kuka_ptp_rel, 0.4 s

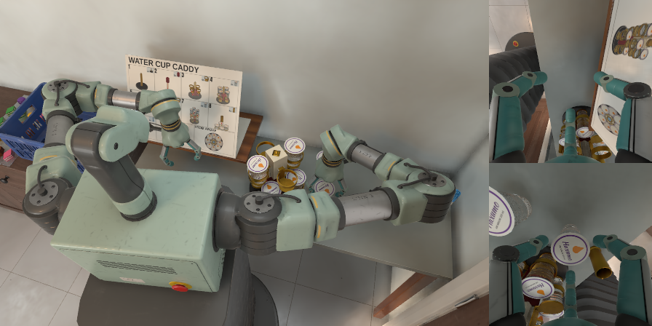R joints 69 76 -91 118 -131 88 24, 363 -397 888, 0 0 -100, -100 7 0, 78, tips 0 -47 147, 41 24 146, -41 24 147. L joints 88 29 -97 119 -127 101 79, 405 87 967, 0 0 -100, 94 33 0, 82, tips 0 49 146, 42 -24 146, -43 -25 146. Torso joints 429. Base. Camera -232 -266 1859, 56 13 -82, 12 -99 -7

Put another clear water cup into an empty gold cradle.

R: PTP_REL {A1 -1.73, A2 -0.68, A3 -0.24, A4 -1.13, A5 -0.52, A6 -1.98, A7 0.79}
R: GRIP(44.1)
R: SET_thumb({thumb_x 0.0, thumb_y 21.2, thumb_z -6.4})
R: SET_index({index_x -25.3, index_y -15.0, index_z -9.5})
R: SET_middle({middle_x 25.6, middle_y -14.9, middle_z -9.9})
L: PTP_REL {A1 0.01, A2 0.01, A3 0.00, A4 0.06, A5 -0.02, A6 0.01, A7 0.05}
L: GRIP(82.1)
